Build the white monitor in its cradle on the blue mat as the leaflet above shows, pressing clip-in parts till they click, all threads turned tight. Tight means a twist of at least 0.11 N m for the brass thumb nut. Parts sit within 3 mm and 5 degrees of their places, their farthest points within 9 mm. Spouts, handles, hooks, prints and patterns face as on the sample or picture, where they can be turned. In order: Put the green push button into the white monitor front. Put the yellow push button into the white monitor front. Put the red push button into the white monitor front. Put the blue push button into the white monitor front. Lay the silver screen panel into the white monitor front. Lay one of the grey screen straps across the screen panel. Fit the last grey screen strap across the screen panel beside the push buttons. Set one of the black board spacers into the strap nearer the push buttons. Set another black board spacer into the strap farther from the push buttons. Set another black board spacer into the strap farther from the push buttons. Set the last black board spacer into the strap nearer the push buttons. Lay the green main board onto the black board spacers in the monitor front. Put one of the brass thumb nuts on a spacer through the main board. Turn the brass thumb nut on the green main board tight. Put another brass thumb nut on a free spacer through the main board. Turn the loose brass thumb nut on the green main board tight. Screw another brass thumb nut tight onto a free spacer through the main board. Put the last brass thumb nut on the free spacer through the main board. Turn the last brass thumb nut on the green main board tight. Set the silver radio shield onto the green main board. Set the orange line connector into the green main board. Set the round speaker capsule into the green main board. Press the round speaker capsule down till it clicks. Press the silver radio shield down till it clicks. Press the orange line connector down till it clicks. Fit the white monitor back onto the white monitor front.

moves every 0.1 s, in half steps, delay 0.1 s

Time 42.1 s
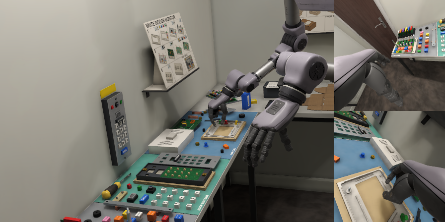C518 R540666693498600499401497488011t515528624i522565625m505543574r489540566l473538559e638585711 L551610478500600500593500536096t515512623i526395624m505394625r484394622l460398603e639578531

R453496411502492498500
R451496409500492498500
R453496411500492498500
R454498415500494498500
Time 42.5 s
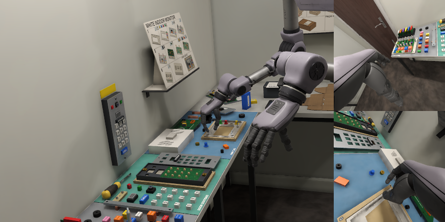C518 R530666674499600499402499482011t515528624i522565625m505543574r489540566l473538559e629591694 L551610478500600500593500536096t515512623i526395624m505394625r484394622l460398603e639578531

R461504428500494500500
R472514447500496500500
R487522471
R495526489500498500500
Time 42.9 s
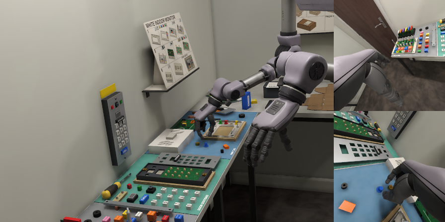C518 R524668662500600500402500479011t515528624i522565625m505543574r489540566l473538559e622593682 L551610478500600500593500536096t515512623i526395624m505394625r484394622l460398603e639578531

R500518500
R500508502
hold
R500500500
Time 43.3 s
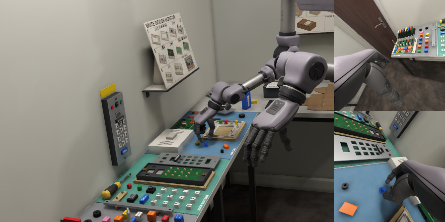C518 R524671662500600500402500478011t515528624i522565625m505543574r489540566l473538559e621593682 L551610478500600500593500536096t515512623i526395624m505394625r484394622l460398603e639578531

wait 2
R500508500
R500518500
R500522500
R502518500
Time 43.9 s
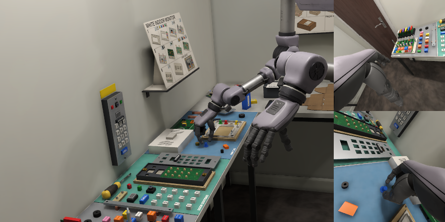C518 R524674662500600500402500478011t515528624i522565625m505543574r489540566l473538559e620593681 L551610478500600500593500536096t515512623i526395624m505394625r484394622l460398603e639578531

R502510500
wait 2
Rt500501500i500499500
Rt500504500i500495500
hold
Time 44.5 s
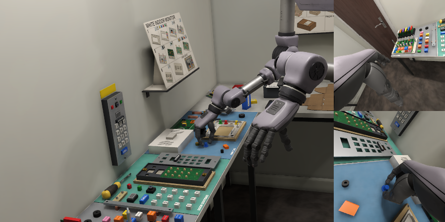C518 R524675662500600500402500478010t515528624i522564626m505543574r489540566l473538559e620593681 L551610478500600500593500536096t515512623i526395624m505394625r484394622l460398603e639578531

Rt500504500i500495500
Rt500503500i500495500
Rt500503500i500495500
Rt500503500i500495500
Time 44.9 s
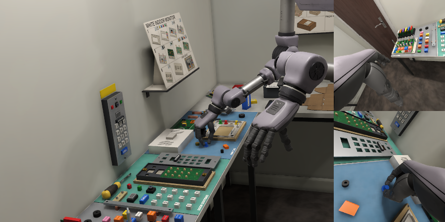C518 R524675662500600500402500478003t515533624i521558626m505543574r489540566l473538559e620593681 L551610478500600500593500536096t515512623i526395624m505394625r484394622l460398603e639578531

Rt500501500i500497499
Rt501506498i500494497m500500498r500501498l500500498
Rm500500497r500500497
R500498500t501508498i500493498m500500497r500500497l500500497
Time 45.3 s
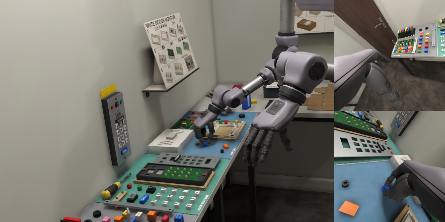C518 R524675662500600500402500478001t515533624i521556625m505543573r489540565l473538558e620593681 L551610478500600500593500536096t515512623i526395624m505394625r484394622l460398603e639578531

R500486500m500500497r500500497
R503474506500502500500m500500497r500500497l500500498
R515468526500504500500m500500497r500500497l500500498
R532472549500504500500
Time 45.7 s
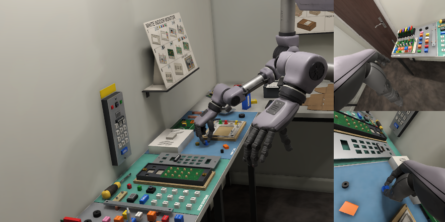C518 R524671663500600500402500479001t514534624i521556626m505544569r489540561l473538555e623593684 L551610478500600500593500536096t515512623i526395624m505394625r484394622l460398603e639578530

R547482569500504502500m500500497r500501498l500501498
R554488578498506502500
R554490582498508502500
R556490584500508502500
